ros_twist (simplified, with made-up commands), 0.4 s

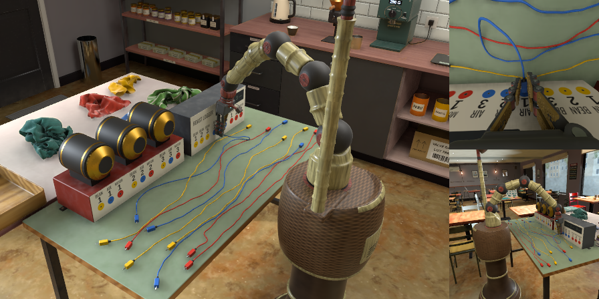R 714 -200 69, 17 3 -99, -8 100 1, 13. Base. Camera -507 1332 1135, 53 -68 -51, -78 -62 1

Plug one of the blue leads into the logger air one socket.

twist: {linear: {x: 0.008, y: 0.000, z: 0.000}, angular: {x: -0.01, y: -0.01, z: 0.00}}
gripper: {position: 0.000}
cmd_vel: {linear: {x: 0.000, y: 0.000}, angular: {z: 0.000}}
